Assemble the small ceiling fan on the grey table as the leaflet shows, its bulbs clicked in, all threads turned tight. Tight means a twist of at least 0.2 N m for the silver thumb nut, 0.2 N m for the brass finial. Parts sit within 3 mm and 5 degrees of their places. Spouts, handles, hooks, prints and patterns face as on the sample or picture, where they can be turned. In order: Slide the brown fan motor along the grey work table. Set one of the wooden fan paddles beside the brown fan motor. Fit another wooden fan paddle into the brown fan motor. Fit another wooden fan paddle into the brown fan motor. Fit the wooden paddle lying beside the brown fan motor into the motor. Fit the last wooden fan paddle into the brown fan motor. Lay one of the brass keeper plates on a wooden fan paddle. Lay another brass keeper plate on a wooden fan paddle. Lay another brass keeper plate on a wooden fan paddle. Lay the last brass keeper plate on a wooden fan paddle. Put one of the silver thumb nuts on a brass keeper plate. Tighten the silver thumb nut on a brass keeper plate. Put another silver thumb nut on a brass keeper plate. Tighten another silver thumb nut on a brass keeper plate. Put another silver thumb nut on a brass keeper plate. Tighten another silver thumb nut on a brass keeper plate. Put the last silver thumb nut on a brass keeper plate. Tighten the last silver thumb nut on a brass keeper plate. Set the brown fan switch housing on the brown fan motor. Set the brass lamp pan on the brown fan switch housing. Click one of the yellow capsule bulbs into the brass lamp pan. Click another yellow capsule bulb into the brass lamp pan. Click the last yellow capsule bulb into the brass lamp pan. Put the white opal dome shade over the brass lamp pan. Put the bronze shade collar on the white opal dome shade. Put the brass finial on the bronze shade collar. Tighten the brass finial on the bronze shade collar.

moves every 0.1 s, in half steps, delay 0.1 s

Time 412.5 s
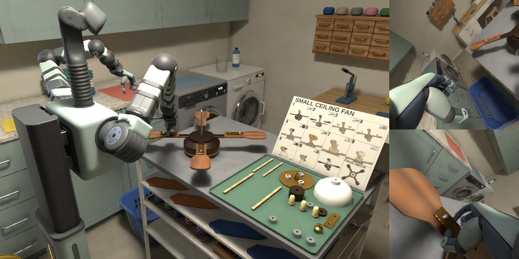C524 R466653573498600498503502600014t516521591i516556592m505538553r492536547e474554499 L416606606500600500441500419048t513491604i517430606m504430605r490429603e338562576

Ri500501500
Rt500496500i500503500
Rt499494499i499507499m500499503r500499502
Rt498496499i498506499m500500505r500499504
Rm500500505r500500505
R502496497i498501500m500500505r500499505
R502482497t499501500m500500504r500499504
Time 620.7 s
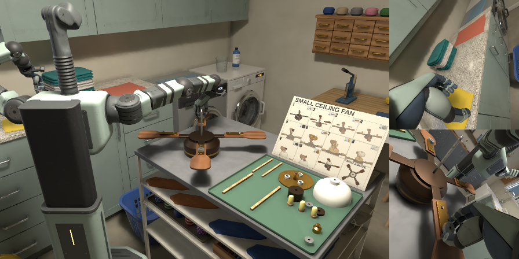C524 R507648618500600500420500440021t512520604i518554605m503553605r489549602e485594573 L300606610500600500516500401048t513491604i517430606m504430605r490429603e266562534

Ri500492498m501496499r500499500
hold
hold
R499500494500530500500t503521493i499487495m500494497
R499500494500558500500t504532486i499481492m500490495
R499498494502568501500t506536483i499479491m500489495
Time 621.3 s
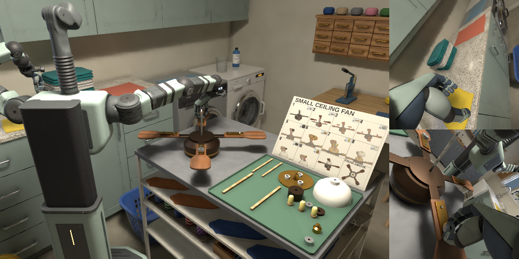C524 R507648618500600500413500451019t510522604i518553605m504553605r489547602e486593572 L300606610500600500516500401048t513491604i517430606m504430605r490429603e266562534

R499498494502560501500t509536483i499479491m500488495
R496498495500538500500t512535483m501487495
Rt514535483m501486494
Rt515534483
R498498492
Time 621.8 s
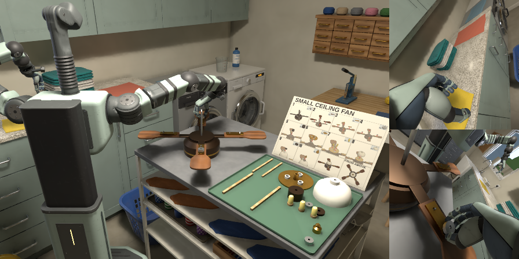C524 R507648618500600500401500484014t506525603i525549604m504552605r489547602e492585565 L300606611500600500516500401048t513491604i517430606m504430605r490429603e266562534

Rt516535482i491482491
hold
R499498490500504500500t517535482i492480490
R496498491500532500500
R496498491500558500500
R498500489500548500500t519536481i497478490m500488494
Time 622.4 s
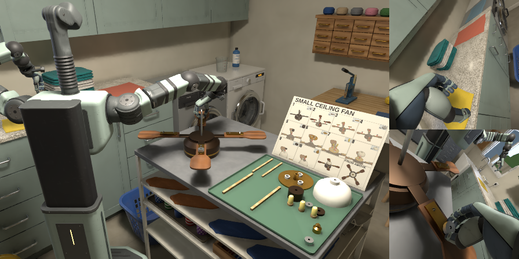C524 R507648618500600500400500493016t506524603i519552605m503552605r489547602e493583562 L300606610500600500516500401048t513491604i517430606m504430605r490429603e266562534

hold
Rt522536481
hold
Rt517528489i497482493m502491497
Rt507510498i498494498m501497499
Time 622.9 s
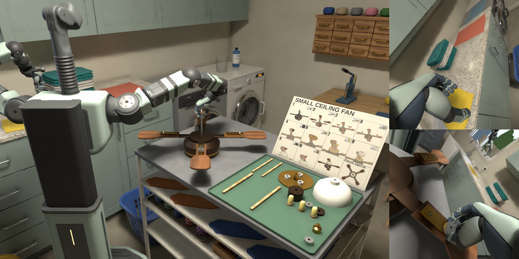C524 R507648618500600500401500513015t504524603i520551605m502552605r489547602e495579558 L300606610500600500516500401048t513491604i517430606m504430605r490429603e266562534

Rt500499500i500501500m500501500
Rr500501500
Rt502500500i500502500r500502500
Rt502500500m500500499
Rt503498500i500503500m500502500r500504500
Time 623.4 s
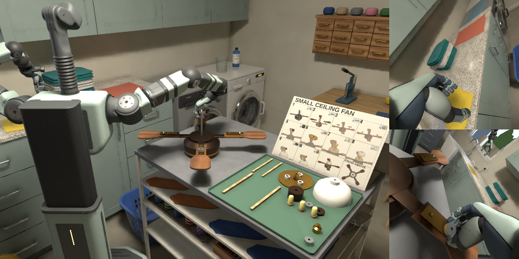C524 R506648617500600500401500514020t501521603i520553605m501555605r489549602e495579558 L300606610500600500516500401048t513491604i517430606m504430605r490429603e266562534

Rt506495500i500507500m500506499r500509500
Rt509492501i499510500m501511500r500513500
Rt508495501i498507500m502509500r500511500
Rt505498501i498504500m502503500r500507500
Rm501499500
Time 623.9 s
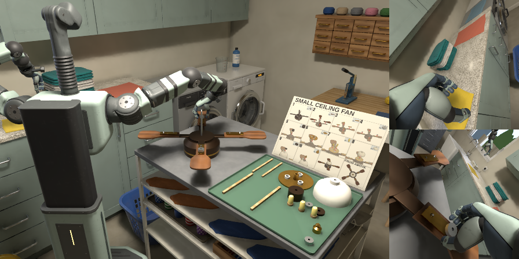C524 R507648617500600500401500514037t511514604i519562605m503565605r489562602e495579558 L300606610500600500516500401048t513491604i517430606m504430605r490429603e266562534

R498494499
R498474499t501501500
R499452502
R498444506
R498448511
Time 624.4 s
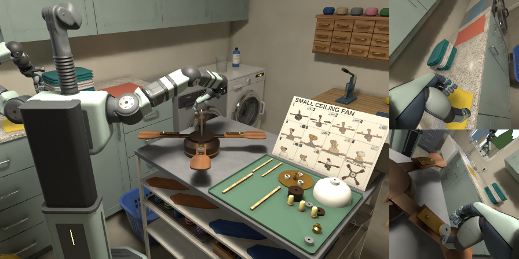C524 R507642618500600500401500514035t512515604i518563605m503563605r489563602e494577557 L300606610500600500516500401048t513491604i517430606m504430605r490429603e266562534

R497466508
hold
hold
hold
B499499497
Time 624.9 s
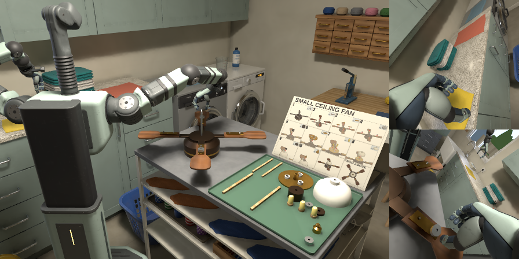C524 R507636619500600500401500514035t512515604i518563605m503563605r489563602e493575558 L300606610500600500516500401048t513491604i517430606m504430605r490429603e266562534

B496495489
B491489478
B485482466
B480477455
B476473445
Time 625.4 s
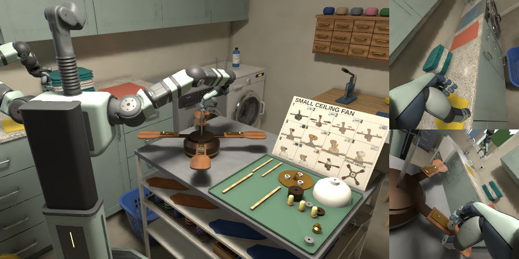C524 R519636606501600500402501521035t512515604i518563605m503563605r489563602e501575548 L313607612500600500508500400048t513491604i517430606m504430605r490429603e272562537

B473469437
B469466429
B467464425
B465463422
B464461419
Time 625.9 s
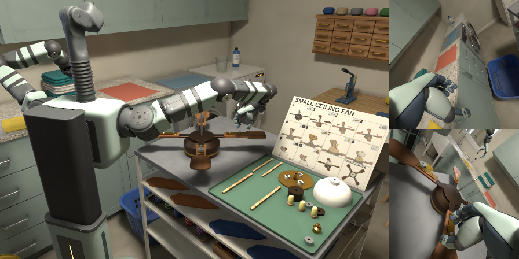C524 R557636551500600500410500544035t512515604i518563605m503563605r489563602e523575502 L359606608500600500483500401048t513491604i517430606m504430605r490429603e298562546

B464462419
B465462421
B467464425
B470467432
B473470438
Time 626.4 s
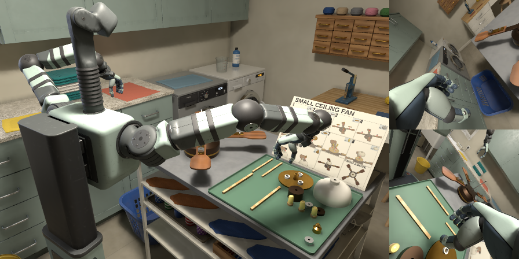C524 R582636479500600500427500568035t512515604i518563605m503563605r489563602e535575442 L408606590500600500456500410048t513491604i517430606m504430605r490429603e332562548

B478475448
B482479457
B487485468
B492490480
B497496491
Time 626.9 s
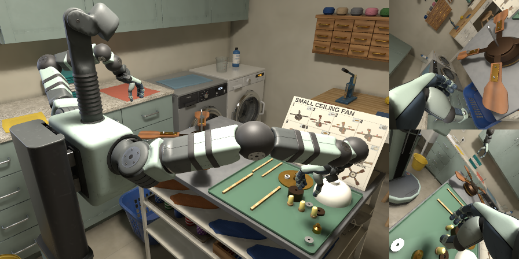C524 R586636436500600500439500579035t512515604i518563605m503563605r489563602e534575403 L432606574500600500442500418048t513491604i517430606m504430605r490429603e353562544

hold
hold
hold
hold
hold
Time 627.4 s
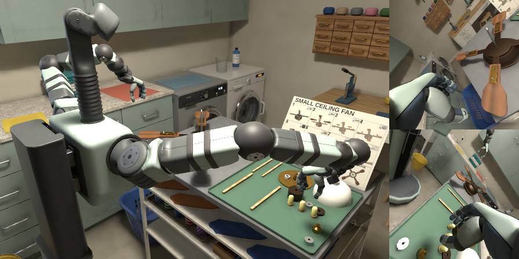C524 R586636435500600500439500579035t512515604i518563605m503563605r489563602e533575400 L433606574500600500441500419048t513491604i517430606m504430605r490429603e355562544

R497516486500508500500
R499536476500518500500
R501552465500528500500
R501560458500532500500
R498566458501534498500
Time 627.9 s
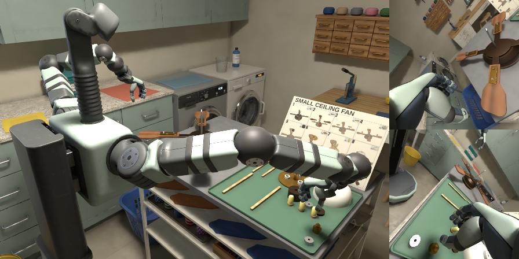C524 R587644429500600500452500588035t512515604i518563605m503563605r489563602e533576397 L433606574500600500441500419048t513491604i517430606m504430605r490429603e355562544

R499568464501534498500
R498558477500528500500
R498546489500520500500
R498526496500512500500
hold
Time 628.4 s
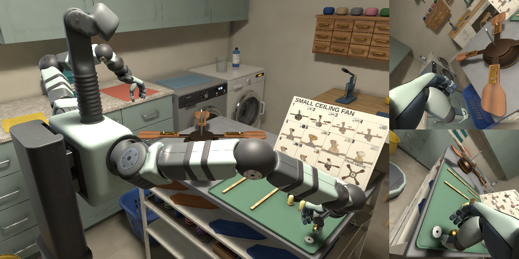C524 R587660423500600500474500597035t512515604i518563605m503563605r489563602e532580390 L433606574500600500441500419048t513491604i517430606m504430605r490429603e355562544

hold
hold
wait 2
R498496503 L497500501
hold
hold
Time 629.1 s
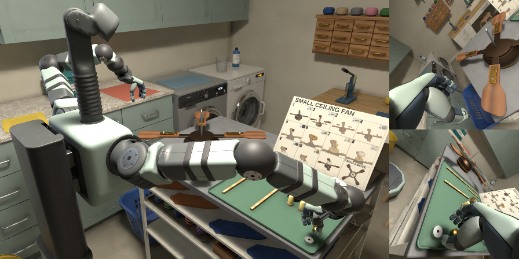C524 R587660423500600500475500597035t512515604i518563605m503563605r489563602e532581390 L433606574500600500441500419048t513491604i517430606m504430605r490429603e355562544

hold
R497516501
R496536502
R496546502
R499542502
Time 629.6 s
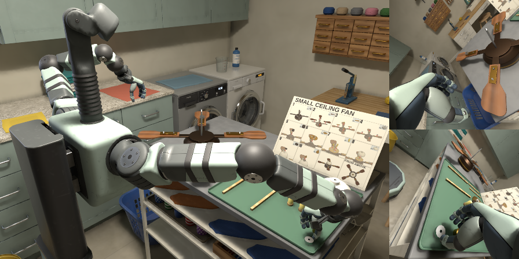C524 R587665424500600500475500597035t512515604i518563605m503563605r489563602e533583391 L433606574500600500441500419048t513491604i517430606m504430605r490429603e355562544

R497534501
R496526500
R497512501
R498502499
hold
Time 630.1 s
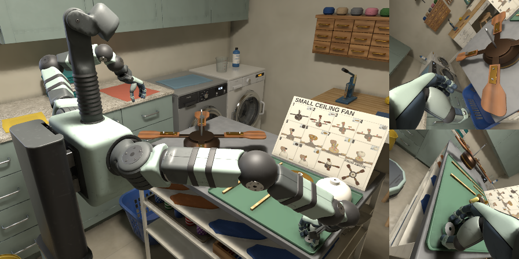C524 R587672424500600500475500597035t512515604i518563605m503563605r489563602e534589392 L433606574500600500441500419048t513491604i517430606m504430605r490429603e355562544

Rt500501500i500499500m500499500r500498500
Rt500505500i500496500m500496500r500495500
hold
Ri500496500m500496500r500495500
Rt500504500i500496500m500496500r500495500
Ri500496500m500496500r500495500
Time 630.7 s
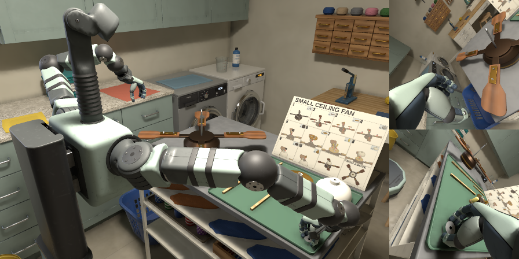C524 R587672424500600500475500597027t512520604i518559605m503559605r489558602e534589391 L433606574500600500441500419048t513491604i517430606m504430605r490429603e355562544

Rt500504500i500496500m500496500r500495500
Rt500499500i500496500m500496500r500495500
Ri500501500m500496500r500495500
Rm500496500r500495500
Rm500495500r500495500
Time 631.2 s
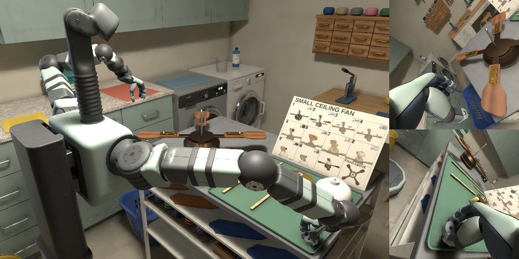C524 R587672424500600500475500597023t512519604i518556605m503554605r489550602e534589391 L433606574500600500441500419048t513491604i517430606m504430605r490429603e355562544

Rt500505500i499496500m500500499r500499500
Rt501509498i499494499r500501500
hold
Rt500508499i500495499m500497500r501500500
Rt500508498i500494498m500496499r500499500
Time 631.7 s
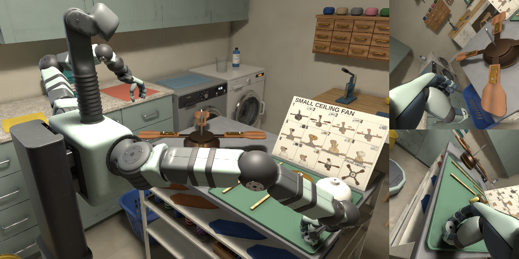C524 R587672424500600500475500597021t513522604i517555605m503554605r489549602e534589391 L433606574500600500441500419048t513491604i517430606m504430605r490429603e355562544

Rt500510498i500493498
hold
hold
R497486501
R499472502
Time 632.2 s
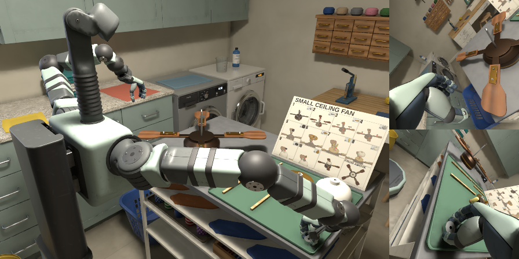C524 R587672424500600500475500597020t512522604i518554605m503553605r489548602e534589391 L433606574500600500441500419048t513491604i517430606m504430605r490429603e355562544

R501448506
R505426508
R509406513
R510398514
R510394514
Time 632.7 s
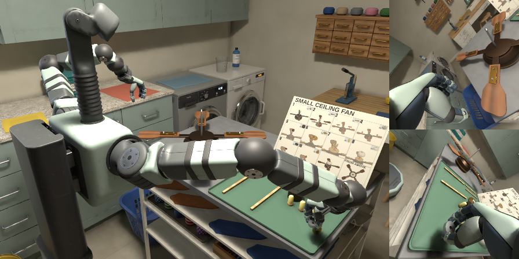C524 R589655426500600500475500597020t512522604i518554605m503553605r489548602e533580391 L433606574500600500441500419048t513491604i517430606m504430605r490429603e355562544

R510398514
R510410511
R506430509t502512497i500493498m501496499
R501460506t502513497i500492498
Rt502514496i499491498
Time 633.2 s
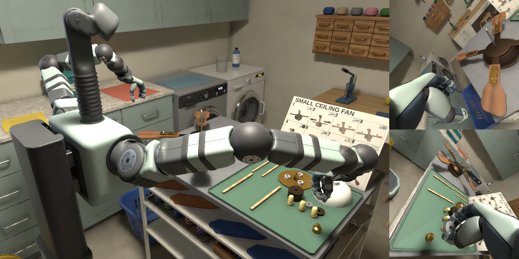C524 R592632429500600500475500597019t512522604i518554605m503553605r489548602e530572393 L433606574500600500441500419048t513491604i517430606m504430605r490429603e355562544

R497498498t501510498i499494499m500497499
Ri499493498
B501501501
B504504508
B510511521
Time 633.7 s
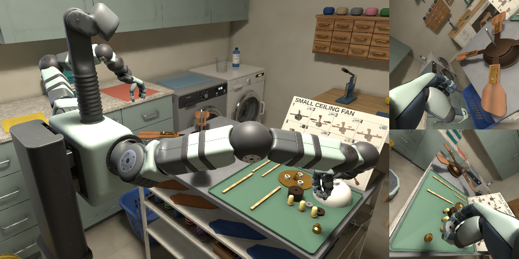C524 R592632429500600500475500597020t512522604i518554605m503553605r489548602e530571393 L433606574500600500442500419048t513491604i517430606m504430605r490429603e355562544

B518519536
B524527549
R495496511 B529533560
B533538568
B535541573
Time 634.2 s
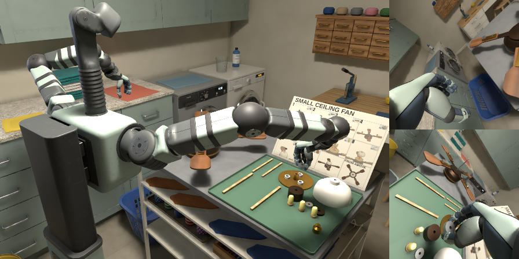C524 R590632476500600500459500591020t512522605i518554605m503553605r489548602e534571425 L410606593500600500456500410048t513491604i517430606m504430605r490429603e340562549

B535542575
B533540572
B532537568
B528532559
B523526548
